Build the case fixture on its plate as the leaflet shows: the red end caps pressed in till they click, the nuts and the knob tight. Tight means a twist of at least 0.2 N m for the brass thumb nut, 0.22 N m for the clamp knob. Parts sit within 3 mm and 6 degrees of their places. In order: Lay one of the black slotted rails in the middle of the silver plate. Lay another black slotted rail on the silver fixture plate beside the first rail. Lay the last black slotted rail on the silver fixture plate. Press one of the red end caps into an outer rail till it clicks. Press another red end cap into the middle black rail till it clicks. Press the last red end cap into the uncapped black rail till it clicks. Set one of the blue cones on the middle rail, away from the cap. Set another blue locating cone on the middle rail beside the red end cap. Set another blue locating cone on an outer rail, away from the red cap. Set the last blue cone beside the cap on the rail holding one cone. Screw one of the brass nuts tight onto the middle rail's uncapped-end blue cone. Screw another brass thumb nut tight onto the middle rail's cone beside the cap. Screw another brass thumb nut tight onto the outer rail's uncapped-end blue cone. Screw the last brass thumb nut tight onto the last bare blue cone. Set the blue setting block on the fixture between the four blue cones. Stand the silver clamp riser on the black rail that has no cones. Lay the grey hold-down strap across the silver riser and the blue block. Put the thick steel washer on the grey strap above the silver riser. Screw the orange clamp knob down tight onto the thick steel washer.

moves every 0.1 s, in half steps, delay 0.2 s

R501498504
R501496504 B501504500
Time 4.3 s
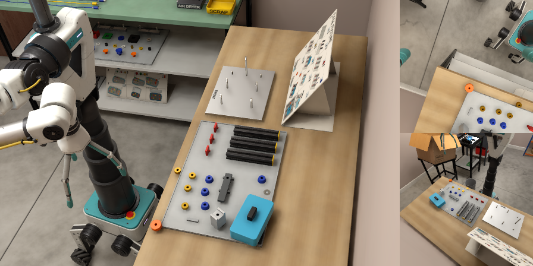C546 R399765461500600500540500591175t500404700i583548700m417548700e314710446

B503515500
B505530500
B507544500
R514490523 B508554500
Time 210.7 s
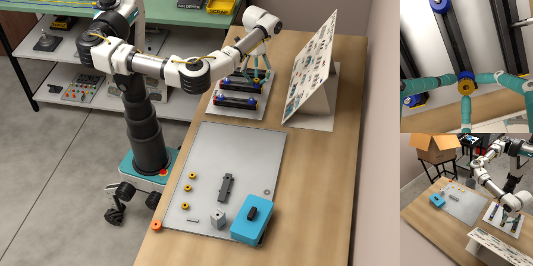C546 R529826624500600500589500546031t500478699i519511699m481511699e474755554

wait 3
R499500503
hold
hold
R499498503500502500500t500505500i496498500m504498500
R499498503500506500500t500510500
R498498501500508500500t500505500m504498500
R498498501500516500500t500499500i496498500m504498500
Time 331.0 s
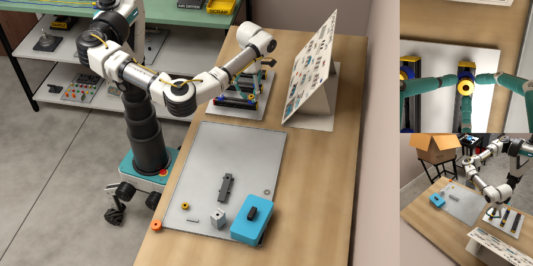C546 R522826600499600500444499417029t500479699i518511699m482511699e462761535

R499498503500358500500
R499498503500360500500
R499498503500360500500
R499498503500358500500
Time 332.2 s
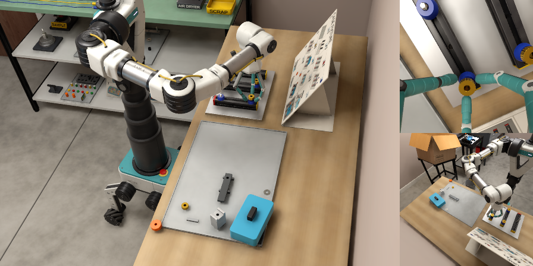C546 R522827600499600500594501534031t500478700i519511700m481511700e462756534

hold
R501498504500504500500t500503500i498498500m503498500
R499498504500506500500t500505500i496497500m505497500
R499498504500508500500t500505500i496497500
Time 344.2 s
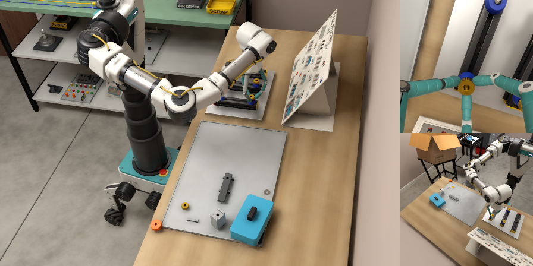C546 R522827600499600500548500588019t500484699i514509699m487508699e461770537

hold
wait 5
R499496504500498500500t500507498i490494496m511494496
R499496504500488500500t500501500i500500501m500500501
R499496504500448500500t500499500i501501500m499501500
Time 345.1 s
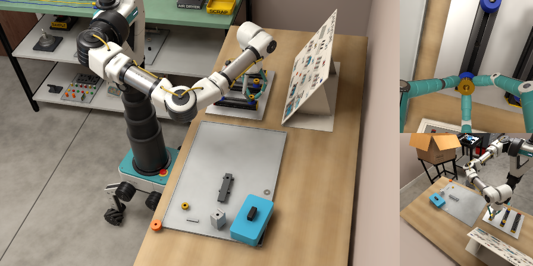C546 R522827600499600500550501587019t500484699i513509699m487508699e462770537

R499496503500404500500t500499500i501501500m499501500
R499498503502372499500t500499499i502501499m499502499
R499498503502360499500t500498500i503501500m498502500
R499498503500358500500t500498500
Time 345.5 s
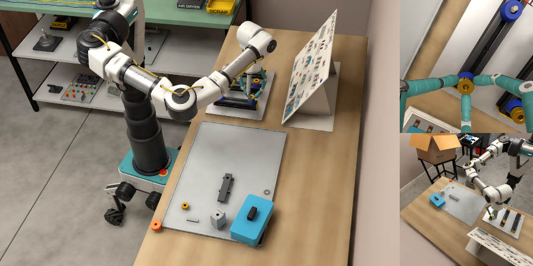C546 R522827600499600500516500599024t500481699i515510699m484509699e462769537

R499498503500358500500
R499498503500358500500i502501500m498501500
R499498503500358500500t500499500
R498498501500358500500
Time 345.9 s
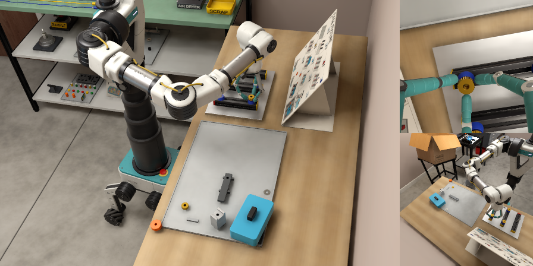C546 R522827600499600500435499576028t500479699i517511699m483510699e462766536

R499498503500358500500
R499498503502358499500
R499498503502358499500
R498498501500358500500
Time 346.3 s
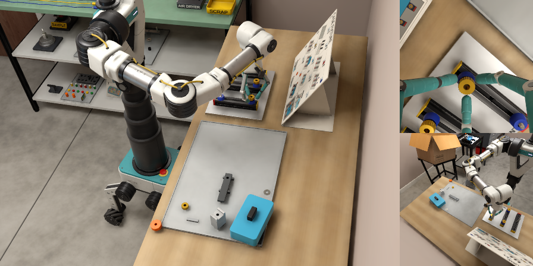C546 R522827600499600500400499500031t500478699i519511699m481511699e462763536

R499498503500358500500
R499498503500358500500
R499498503500358500500
R499498503502358499500
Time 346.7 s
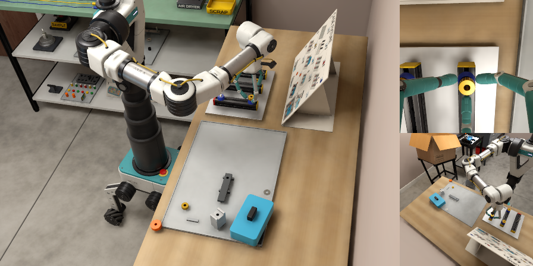C546 R522827600499600500435499424031t500478699i519511699m481511699e462761535

R499498503502358499500
R499498503500358500500
R499498503500358500500
R499496503500358500500
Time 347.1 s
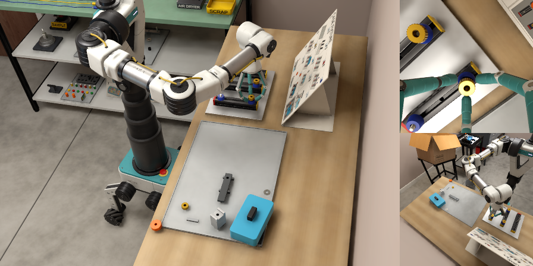C546 R522827600500600500516500401031t500478699i519511699m481511699e462759535

R499496503500358500500
R501498502500358500500
R499500503500358500500
R499498504500358500500
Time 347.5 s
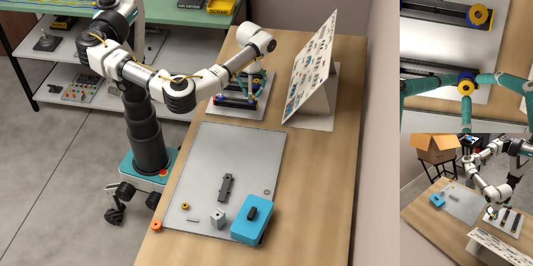C546 R522826600500600500586500449031t500478699i519511699m481511699e462757534

R499498503500366500500
R499496503500406500500
R499498503500452500500
hold
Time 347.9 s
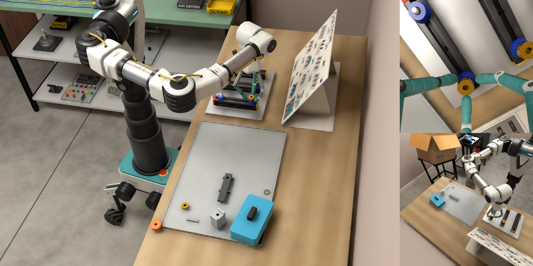C546 R522827600500600500596500529031t500478699i519511699m481511699e462756534

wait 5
R498500501
hold
hold
R499498503
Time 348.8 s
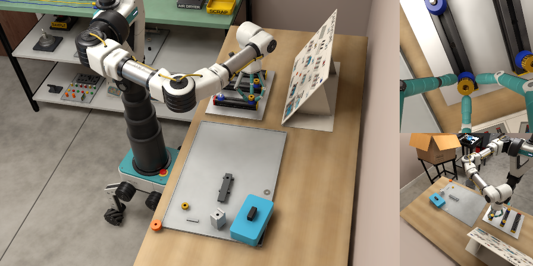C546 R522827600500600500591500541031t500478699i519511699m481511699e462756534

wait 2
R499498503500502500500t500504500i496497500m504498500
R499498503500506500500
R499498503500508500500t500504500m504498500
R499498503498516501500t500504500i496498500m504497500
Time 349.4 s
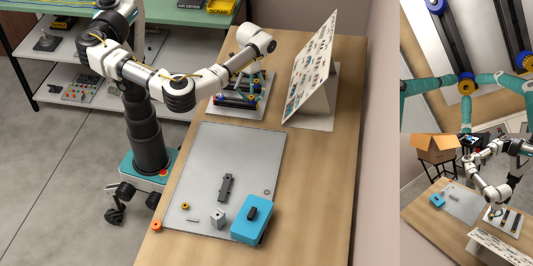C546 R522827600500600500592500540027t500480699i517510699m483510699e462756534

R499498503498550501500t500499500i496498500m500499500
R499498504498590501500t500504499i494497498m505497498
R499498503500618500500t500510497i487493495m513492495
R499498503500628500500t500516494i480489491m520488491e497516499
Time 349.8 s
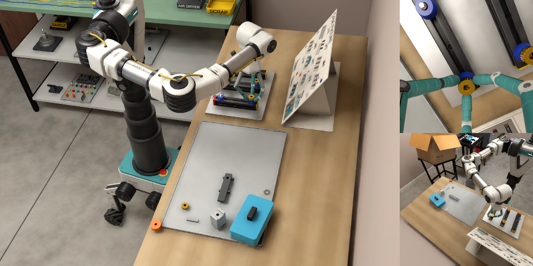C546 R522827600499600500598501522023t500482700i515508700m485509700e462756534

R499498503500630500500t500516494i480490491m520487491
R499498503500630500500i479490492m518486492
R499498503497632499500t500514495i479491492
R499498503497632499500
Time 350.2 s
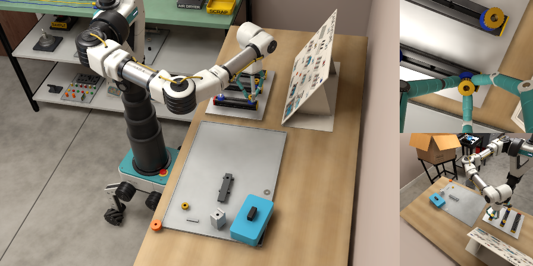C546 R522827600499600500585501448019t500485698i514507699m487510699e462758535

R499498503500632500500
R499498503500630500500
R499498503500630500500
R499498503498632501500
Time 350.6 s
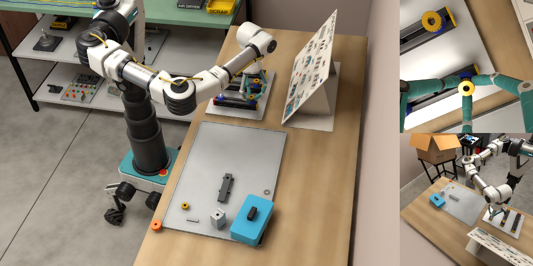C546 R522827600500600500522500402019t500484698i514507699m487509699e462759535

R499498503498632501500
R499498503500632500500
R499498503499630498500
R499498503499632498500
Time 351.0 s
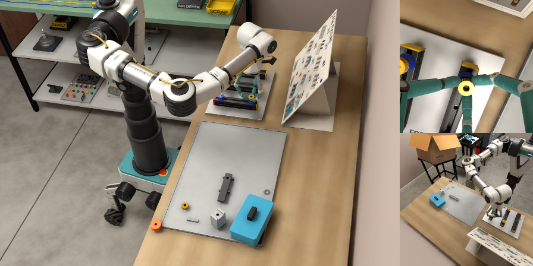C546 R522827600499600500445500416019t500484698i514507699m487509699e462761535

R499498504498632501500
R499498504498632501500
R499498504498630501500
R499498503500630500500i479492492m518486492
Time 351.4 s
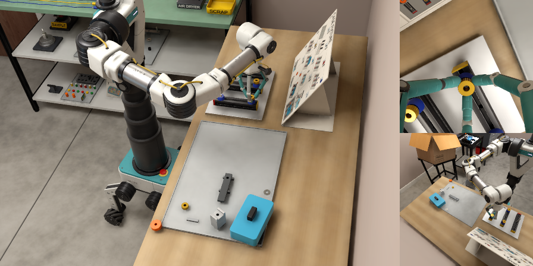C546 R522827600500600500402500481019t500485698i514507699m487509699e462763535

R499498503500632500500
R499498503500632500500
R499498504498632501500
R499498504498630501500e499522504
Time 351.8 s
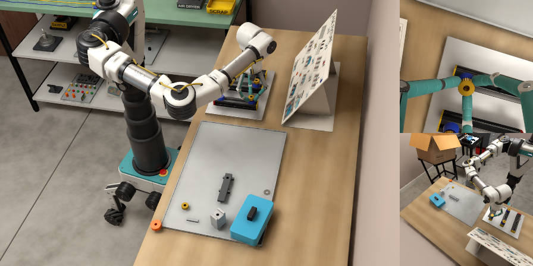C546 R522827600499600500418499557019t500485698i514508699m487509699e462765535

R499498504498632501500
R499498504500632500500
R499498504499632498500
R499498503499624498500
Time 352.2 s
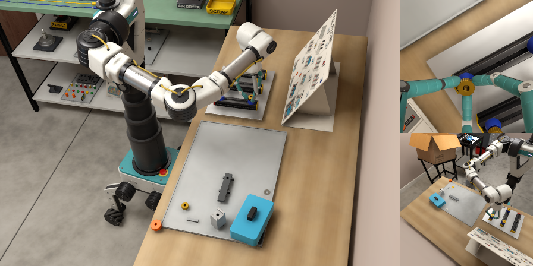C546 R522827600499600500484500599019t500484698i514507699m487509699e462768536

R499498503498586501500
R501498502498544501500
hold
hold
